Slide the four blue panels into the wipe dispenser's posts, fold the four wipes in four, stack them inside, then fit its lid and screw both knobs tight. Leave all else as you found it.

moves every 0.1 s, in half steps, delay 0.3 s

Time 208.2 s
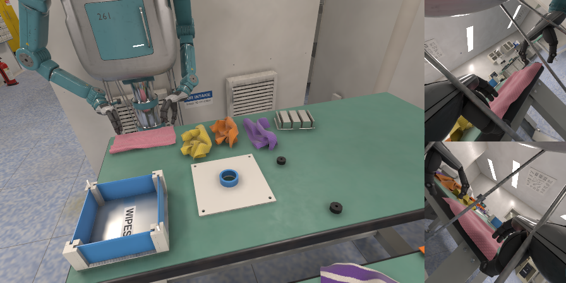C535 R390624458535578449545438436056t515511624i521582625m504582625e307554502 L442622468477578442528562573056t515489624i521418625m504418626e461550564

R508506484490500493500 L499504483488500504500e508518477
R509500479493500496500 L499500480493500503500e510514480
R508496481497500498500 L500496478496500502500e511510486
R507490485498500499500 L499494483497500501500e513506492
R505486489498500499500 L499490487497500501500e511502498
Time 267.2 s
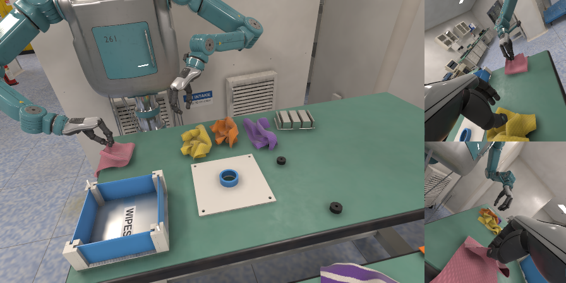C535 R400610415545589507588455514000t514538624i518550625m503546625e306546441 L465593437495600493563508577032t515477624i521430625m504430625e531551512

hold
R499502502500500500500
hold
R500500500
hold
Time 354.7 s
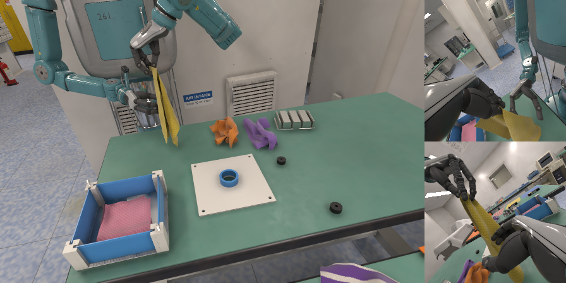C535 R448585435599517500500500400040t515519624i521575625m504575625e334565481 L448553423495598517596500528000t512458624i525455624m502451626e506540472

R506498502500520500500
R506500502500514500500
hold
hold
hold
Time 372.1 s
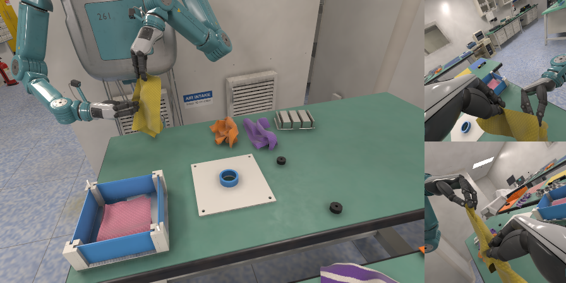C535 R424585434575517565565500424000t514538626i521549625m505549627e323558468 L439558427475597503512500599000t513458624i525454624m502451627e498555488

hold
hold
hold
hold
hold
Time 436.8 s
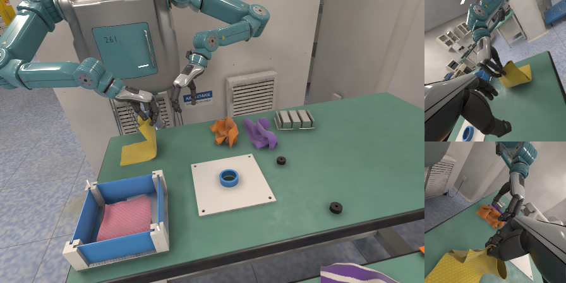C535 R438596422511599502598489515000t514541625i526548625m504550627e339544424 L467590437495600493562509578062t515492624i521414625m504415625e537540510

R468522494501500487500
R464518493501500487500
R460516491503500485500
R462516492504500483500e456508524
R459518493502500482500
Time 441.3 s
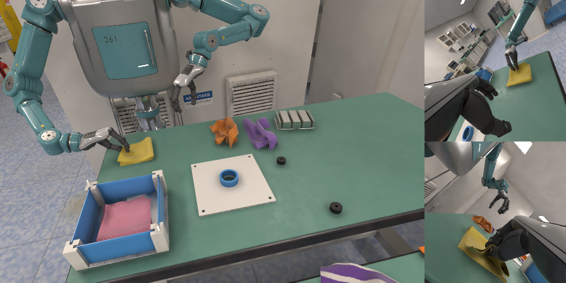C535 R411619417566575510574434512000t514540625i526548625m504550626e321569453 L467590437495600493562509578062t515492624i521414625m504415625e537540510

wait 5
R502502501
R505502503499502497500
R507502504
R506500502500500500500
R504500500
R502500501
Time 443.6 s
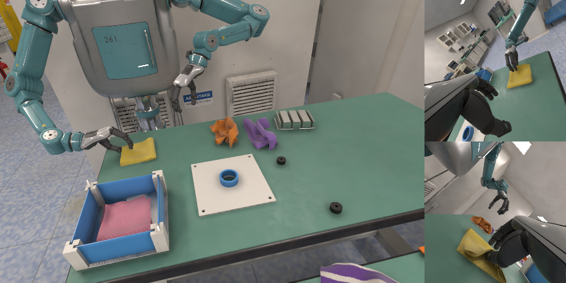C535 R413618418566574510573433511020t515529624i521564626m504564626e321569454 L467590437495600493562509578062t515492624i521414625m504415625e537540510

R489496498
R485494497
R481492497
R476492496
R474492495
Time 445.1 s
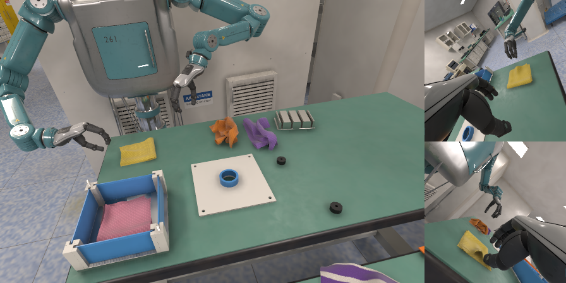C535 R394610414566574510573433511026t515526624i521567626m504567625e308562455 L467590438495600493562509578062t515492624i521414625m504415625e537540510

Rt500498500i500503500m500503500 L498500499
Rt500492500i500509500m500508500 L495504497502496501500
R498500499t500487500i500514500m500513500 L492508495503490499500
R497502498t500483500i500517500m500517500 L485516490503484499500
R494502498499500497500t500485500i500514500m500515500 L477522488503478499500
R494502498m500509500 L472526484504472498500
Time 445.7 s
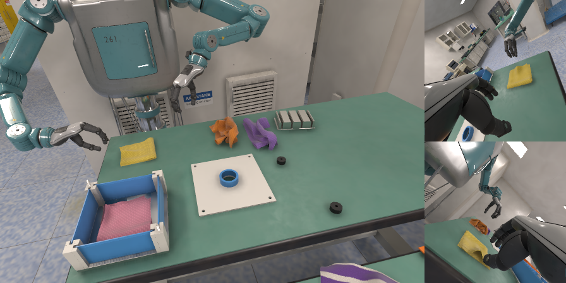C535 R393610414566574510573433511031t515524624i521570626m504570625e308562455 L467591437494600493562509578062t515492624i521414625m504415625e537541509

R494504498 L470526483504470498500
R494504498501502498500 L470526483503468499500e454558480
R494502498 L470526483503468499500
R492502497499500497500 L471526482504470498500
R492504497499500497500 L470528483504470498500
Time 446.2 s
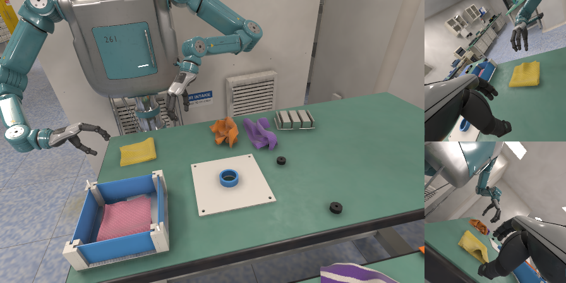C535 R392610414567573510573432511068t515505625i521589626m504589625e308562456 L461596434497600495544506590062t515492624i521414625m504415625e529554505

R494504498 L470526483504470498500
R494502498501500498500 L472528484504470498500
R494504498500500496500 L473528483503470499500
R495506497 L472528484501470498500
R498514499500502496500 L473530487501472498500
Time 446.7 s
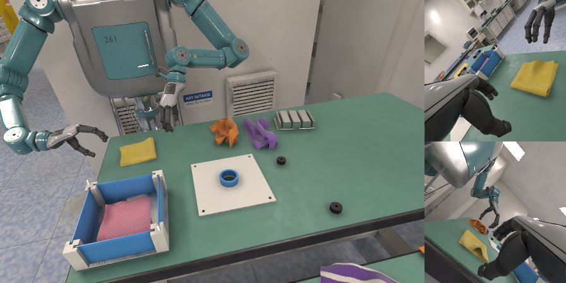C535 R390611413569572510571431511069t515505624i521589626m504589625e308563456 L454604429499600498517502599062t515492624i521414625m504415625e514568500

R500520500502502494500 L476534489501476498500
R504526500503500492500 L480536490501478498500
R507528500501500491500 L482538491500478500500
R507530500500500493500 L485534493500482500500
R506528502502500494500 L488530497500488500500
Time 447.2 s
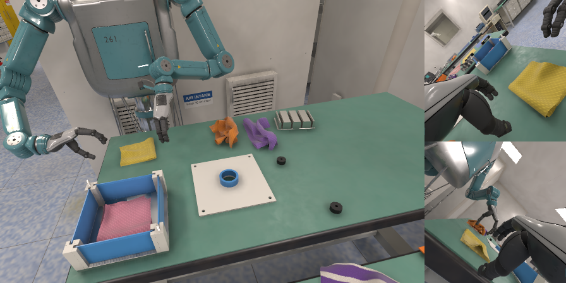C535 R389614413572569510568427509069t515505624i521589626m504589625e311565456 L447612426500600500491499600062t515492624i521414625m504415625e499577498

R504522500 L491524496500494500500
R504518500 L494518498
R502514501 L496510500
R502508501 L497508501
R500504500
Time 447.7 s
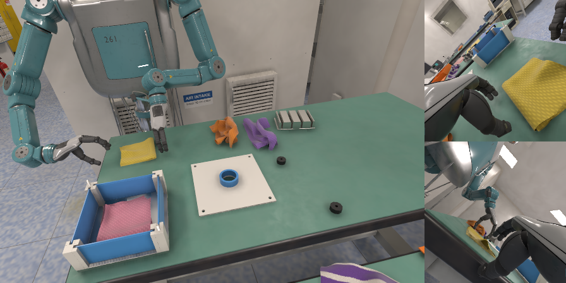C535 R391621413576564511563423508069t515505624i521589626m504589625e319569455 L443620424500600501477499597062t515492624i521414625m504415625e491580498

hold
hold
hold
L497500498
L492500497
L483500496
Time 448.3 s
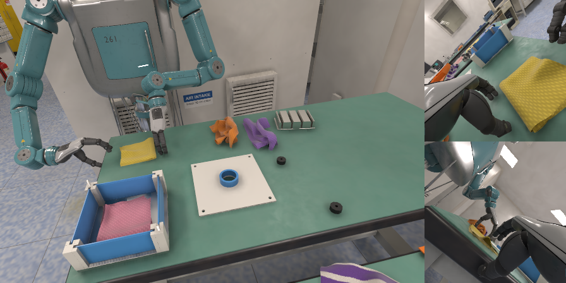C535 R391623413576564511564423509069t515505624i521589626m504589625e320569455 L442622424500600501477499597062t515492624i521414625m504415625e490581498

L477500495
L474498493e483502486
L473498494e483502486
L473500494e480502487
L473500494498500499500
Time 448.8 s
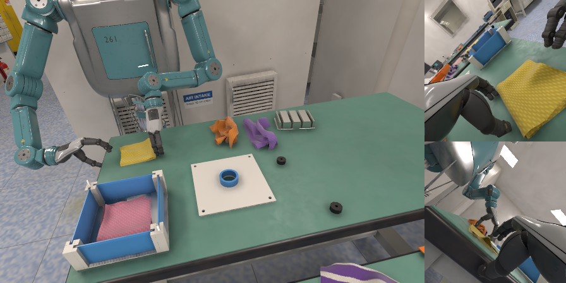C535 R391623413576564511564423509069t515505624i521589626m504589625e320569455 L439622423500600501477499597062t515492624i521414625m504415625e487581497

L473500494
L473500494
L473500494
L473500494
L473500494
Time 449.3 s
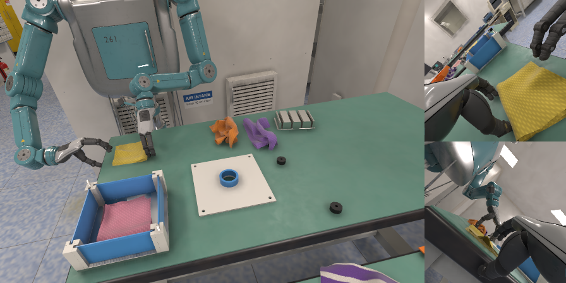C535 R391623413576564511564423509069t515505624i521589626m504589625e320569455 L431622421500600500477500597062t515492624i521414625m504415625e482582494

L473500494
L473500494
L471500493
L472498492
L473498494
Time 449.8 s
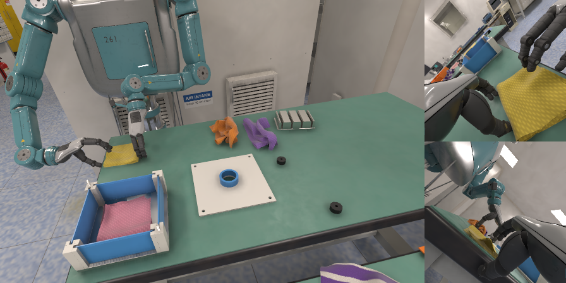C535 R391623413576564511564423509069t515505624i521589626m504589625e320569455 L424622420500600500477500597062t515492624i521414625m504415625e475582491

L474500495
L476500496
L482500495
L488500497
L494500498499500502500
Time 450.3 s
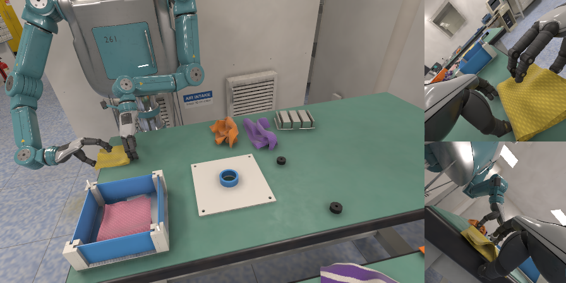C535 R391623413576564511564423509069t515505624i521589626m504589625e320569455 L417622418501600500477500597062t515492624i521414625m504415625e469582489

hold
hold
R501502503 L498502499
R501502506 L494502498500502500500
R502500508 L491500499e498498492
R501498510 L491500499
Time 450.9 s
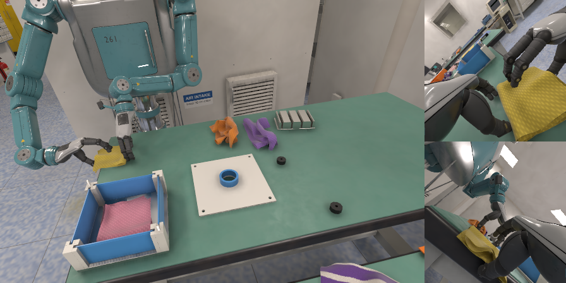C535 R391623413576564511564423509069t515505624i521589626m504589625e320569455 L415622418500600500477500597062t515492624i521414625m504415625e466581488

R500492507 L496500500
R501484503498500499500
R500482500
R500482500
R498486499
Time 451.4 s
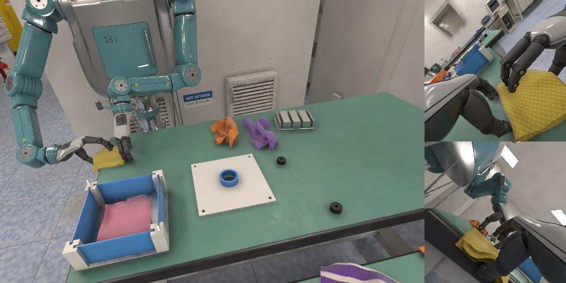C535 R392622415576564511564423509069t515505624i521589626m504589625e318569456 L413622417500600500478500598062t515492624i521414625m504415625e466581487

R498490499
R500494500
hold
hold
hold
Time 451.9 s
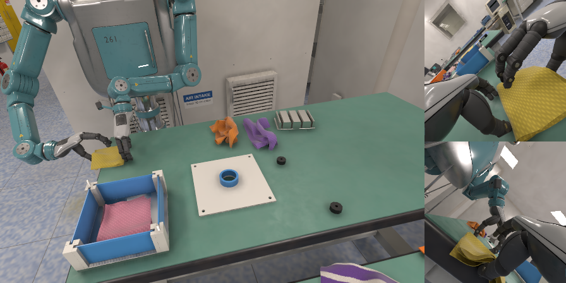C535 R392618415576564510564423509069t515505624i521589626m504589625e315568457 L413622417500600500478500598062t515492624i521414625m504415625e466581487

R497502501t500505500i500496500m500495500
R497502501502500501500
R497502501t500505500i500496500m500495500
R496502500t500504500i500496500m500495500
R496502500t500504500i500496500m500495500
R496502500t500504500i500496500m500495500
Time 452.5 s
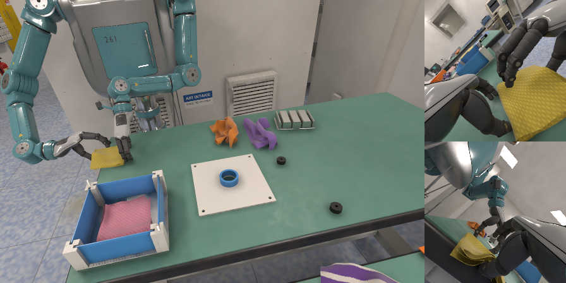C535 R391618415576564510564423508062t515508624i521585626m504585625e315568457 L413622417500600500478500598062t515492624i521414625m504415625e466581487

R496504500t500504500i500495500m500495500 L503494502
R496504500t500504500i500495500m500495500 L511488502
R497502498t500504500i500495500m500495500 L520478506501502498500
R497502498t500504500i500494500m500495500 L529470507501506498500
R496502500t500504500i500494500m500495500 L538464511498508499500
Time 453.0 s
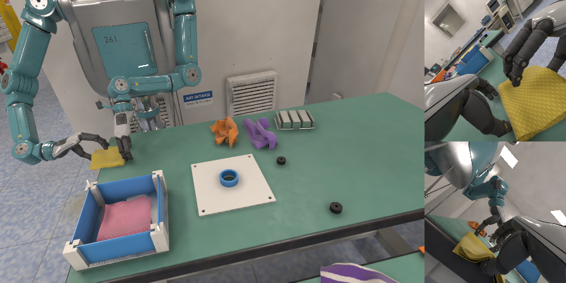C535 R390619415576564510564423509049t515514624i521579626m504577625e315568457 L413621418500600500478500598062t515492624i521414625m504415625e466581487

R497502501t500504500i500494500m500495500 L545460512497512501500
R496504500t500504500i500494500m500495500 L548460517498516499500
R496504500t500505500i500494500m500495500 L550462518498520499500e567492507
R496502500t500505500i500494500m500495500 L551464516497520501500
R496502500t500505500i500494500m500495500 L551462516497520501500
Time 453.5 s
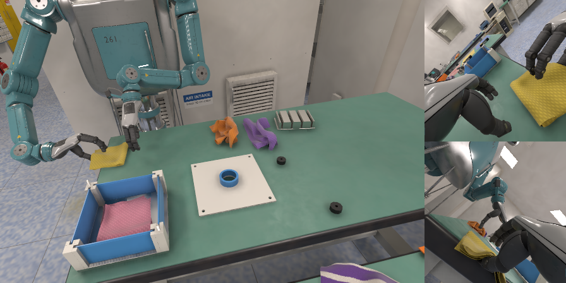C535 R389619415576564510564423509036t515519625i521571626m504570625e315568457 L423612420500600498485502599062t515492624i521414625m504415625e474581489

R496504500t500505500i500494500m500495500 L548464517498520499500
Rt500505500i500494500m500495500 L548468517498522499500
R497502498t500505500i500494500m500495500 L548474517497524501500
R496502500t500505500i500493500m500495500 L548476517497524501500
R496504500t500505500i500493500m500495500 L546480518499526502500
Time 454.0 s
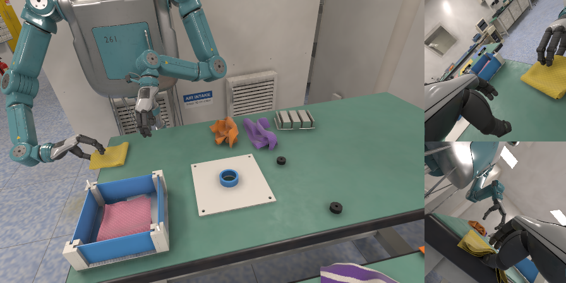C535 R388620414576564510564423508020t515526625i521561626m504562625e315568457 L436602425500600496504504600062t515492624i521414625m504415625e492579492

R496504500t500506500i500493499m500495500 L545484519500526500500
R496502500t500506500i500493499m500495500 L545486519500526500500
R496502500t500506500i500494499m500494500 L546484518499528502500e574444522
Rt499506500m500494500 L546484518499528502500e573438523
Rt499507499m500494499 L546484518499528502500e565434525
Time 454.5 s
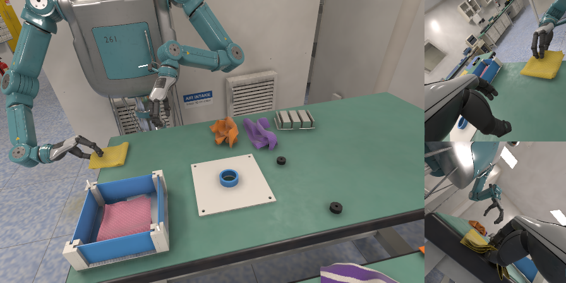C535 R387621414576564510564423509004t516534625i521552626m504555626e316568456 L448597430499600494528506596062t515492624i521414625m504415625e511571498

Rt500508498i500496499m500497499 L543484518499528502500
Rt501517495i499490496m501495497 L543484518499526502500
Rt502523492i498486494m501493496 L540486516500524500500
Rt502524491i498484493m501492496 L535488513500520500500
L525492509500514500500
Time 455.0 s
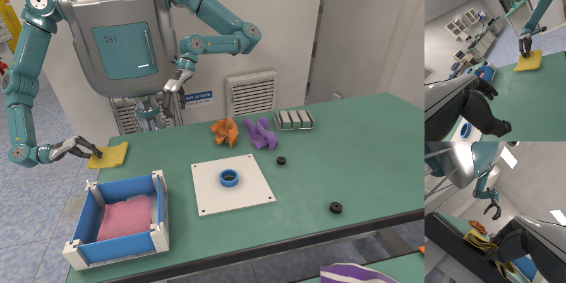C535 R386621414576564510564423509000t515535626i521550626m504550626e316568456 L460593434496600493551508586062t515492624i521414625m504415625e528554504

L516494505500510500500
L508498503
hold
hold
L500500500
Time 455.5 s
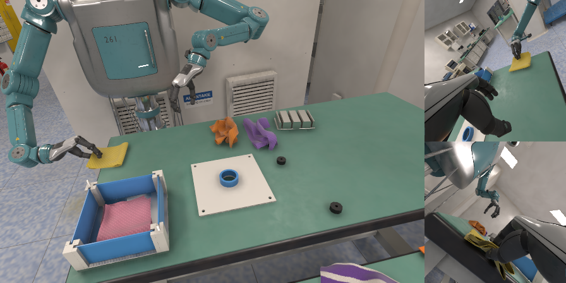C535 R386621414576564510564423509000t514535626i518550625m505550626e316568456 L467590437495600494563508577062t515492624i521414625m504415625e536542509

hold
Re497492491
Re491482480
Re489478476
Re490478475
Re492478476
Re495478475
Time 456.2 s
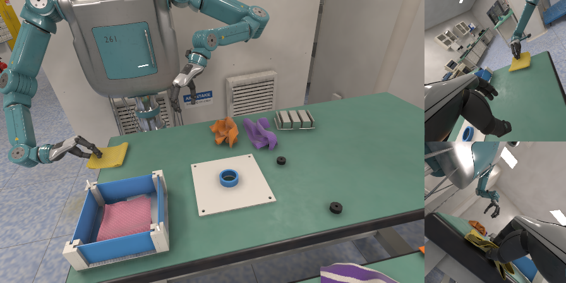C535 R386621414576564511564423509000t514535626i518550625m505550626e315566454 L467590437495600494563508577062t515492624i521414625m504415625e537541509

Re497480475
Re499480476
Re501480477
R500498500e500480478
R502494501
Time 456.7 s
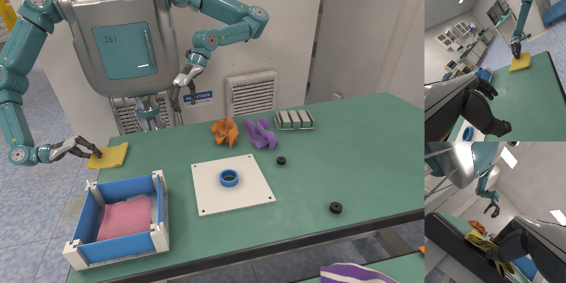C535 R386621414576564510564423509000t514535626i518550625m505550626e313560448 L467590437495600494563508577062t515492624i521414625m504415625e537541509

R504488500501500503500
R506480502500500504500
R508472503498500506500
R511464502497500508500
R512460500499502509500
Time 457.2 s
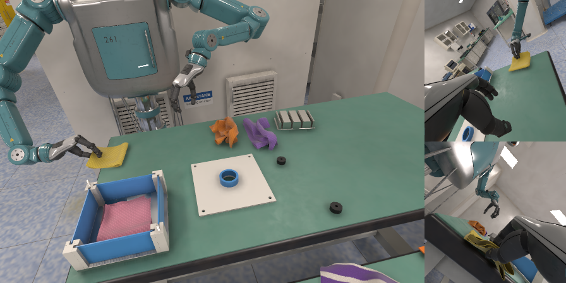C535 R387620414575565510564424508000t514535626i518550625m505550626e312556444 L467590437495600494563508577062t515492624i521414625m504415625e537541509

R514454497501504510500
R517450492499504509500
R516444486498506511500
R518440483500506512500
R517438480500506512500
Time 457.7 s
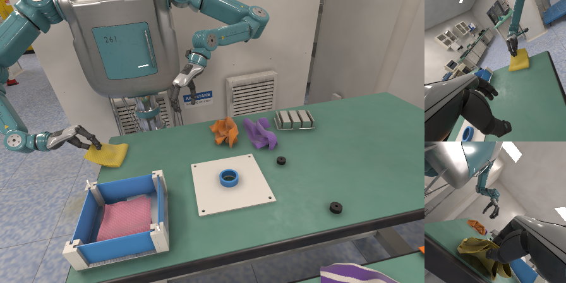C535 R389611414570571509570429508000t514535626i518550625m505550626e304548444 L467590437495600494563508577062t515492624i521414625m504415625e537541509

R520438477500508512500
R521440475500510512500
R524444475501512510500
R524450470500518507500
R526458467500524504500
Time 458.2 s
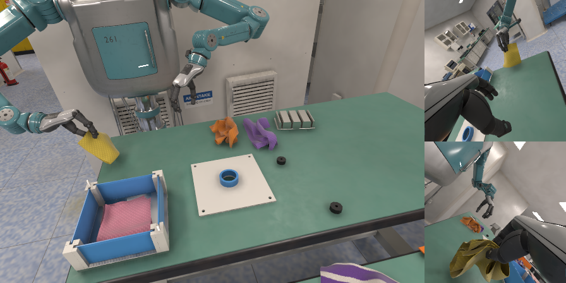C535 R394596409563578504578437504000t514535626i518550625m505550626e299537442 L467590437495600494563508577062t515492624i521414625m504415625e537541509

R528464464499530502500
R532470461499532502500
R534472458500534500500
R533472457500536500500
R532472459500536500500
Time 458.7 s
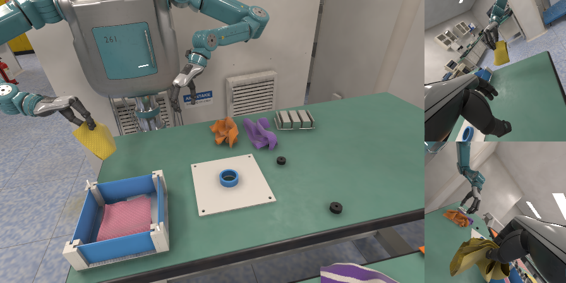C535 R400583401557582493581442489000t514535626i518550625m505550626e298529439 L467590437495600494563508577062t515492624i521414625m504415625e537541509

R534472458498536499500
R535474456498536499500
R535478453500536500500
R535482446498536499500
R535490442498536499500
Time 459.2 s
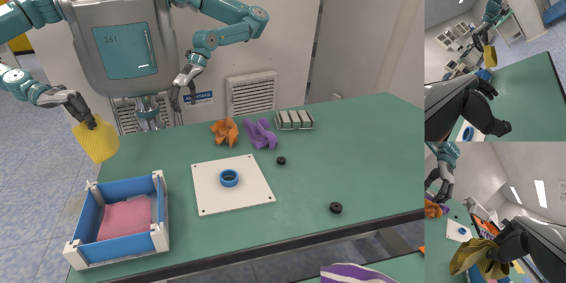C535 R409576389552582475574443464000t514535626i518550625m505550626e303529434 L467590437495600494563508577062t515492624i521414625m504415625e537541509

R537496438498534499500
R538500434496536500500
R538504430496536500500
R538504430497536498500e582520477
R540506428498536499500
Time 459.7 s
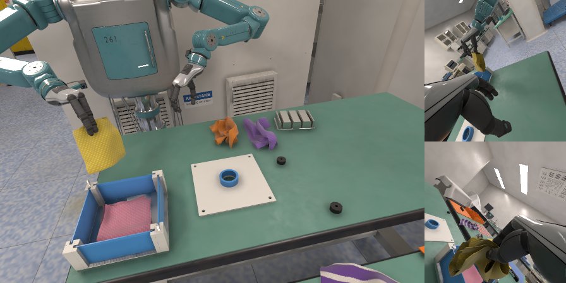C535 R418572374542581460558442443000t514535626i518550625m505550626e315533428 L467590437495600494563508577062t515492624i521414625m504415625e537541509

R540504428496536500500
R540506428496536500500
R539504432497534498500
R535504439498530499500
R528502449497526501500e589492503
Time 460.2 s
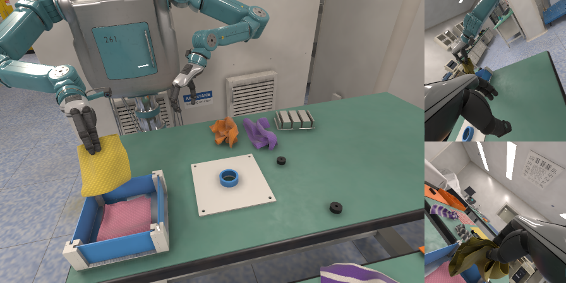C535 R428573354527580447536440429000t514535626i518550625m505550626e337539422 L467590437495600494563508577062t515492624i521414625m504415625e537541509

R519502463497518501500
R512502477497512501500
hold
hold
hold
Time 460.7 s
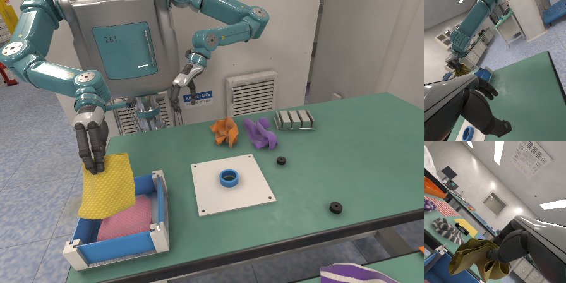C535 R435574340513579440517439423000t514535626i518550625m505550626e361539422 L467590437495600494563508577062t515492624i521414625m504415625e537541509

hold
hold
hold
hold
hold
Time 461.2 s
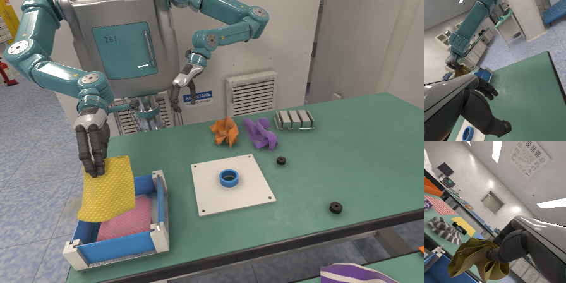C535 R436574338512579439515438423000t514535626i518550625m505550626e364539423 L467590437495600494563508577062t515492624i521414625m504415625e537541509

hold
R501504498
R500512496
R500522496
R502530494498500499500
R503538492
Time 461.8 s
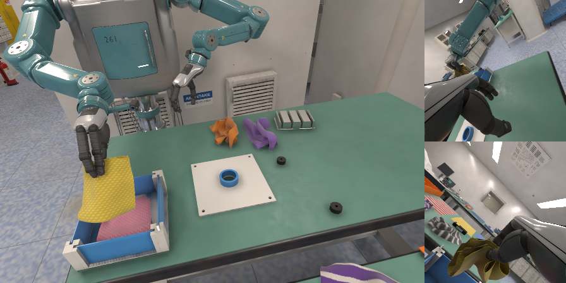C535 R436574338512579439515438423000t514535626i518550625m505550626e364539423 L467590437495600494563508577062t515492624i521414625m504415625e537541509

R501544491498500499500
R501546491497500501500
R500546493497500501500
R500542496
R499540502503500499500
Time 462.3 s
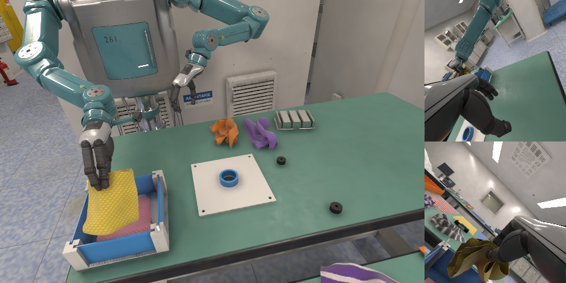C535 R436583336512578439515437423000t514535626i518550625m505550626e369543425 L467590437495600494563508577062t515492624i521414625m504415625e537541509

R498536506506500499500
R496534509507500500500
R496532514511500502500
R496530517512500503500
R497528519512500503500
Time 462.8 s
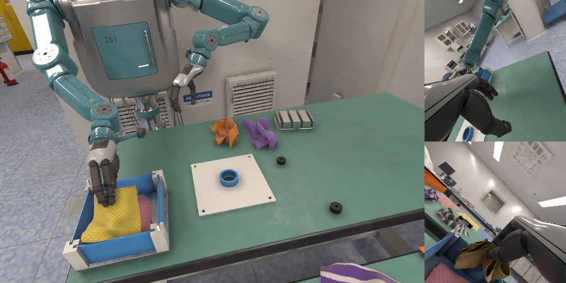C535 R436594336512578439515438423000t514535626i518550625m505550626e376546430 L467590437495600494563508577062t515492624i521414625m504415625e537541509

R496528521512500503500
R497528519512500503500
R496526517513500501500
R497522515513500501500
R497518512511500502500
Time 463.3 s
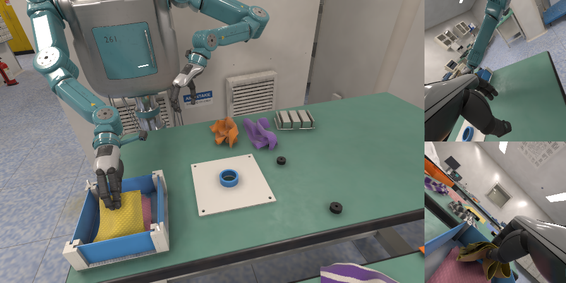C535 R435602341510585448516447417000t514535626i518550625m505550626e374548431 L467590437495600494563508577062t515492624i521414625m504415625e537541509

R499512509508500503500
R498508506
hold
hold
hold
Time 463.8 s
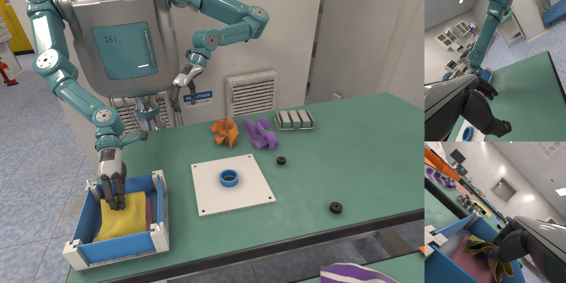C535 R434608345509590456517455412000t514535626i518550625m505550626e373549431 L467590437495600494563508577062t515492624i521414625m504415625e537541509

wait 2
R498502503t503521492i501486494m500495496e498496496
R498506506500502500500t502510496i502497498m499503498e497498498
R498506506t502498498i503510500m499512500
R500506507t502493499i503515501m500512500
Rt501491500i503515500m500513500
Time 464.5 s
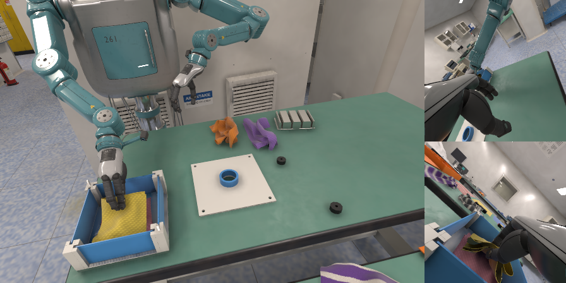C535 R434609346508590457517456412000t513535625i517550625m505550626e373549431 L467590437495600494563508577062t515492624i521414625m504415625e537541509

Rt500493501i501508500m500506500
R501498503t500498500
R501496503i500499500
R498492503
R498490503
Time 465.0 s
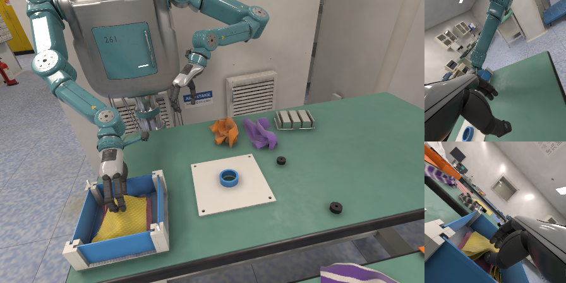C535 R434610347508590457517456412022t515528624i521566625m504565625e372550431 L467590437495600494563508577062t515492624i521414625m504415625e537541509

R498486506
R499484509
R498480511
R498476511
R497472512
